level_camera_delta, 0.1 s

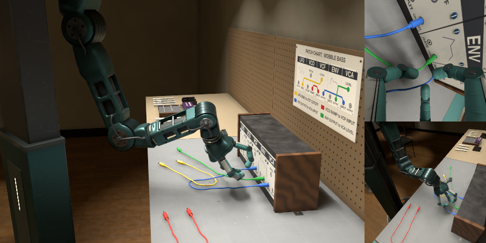R 186 500 1163, 68 73 -5, 46 -48 -75, 29, tips 0 -23 136, 20 11 136, -20 11 136. Base. Camera 576, -1 27 96, 100 2 0

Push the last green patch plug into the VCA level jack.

R500478500500500500501t500500500i500500500m500500500 B500500500
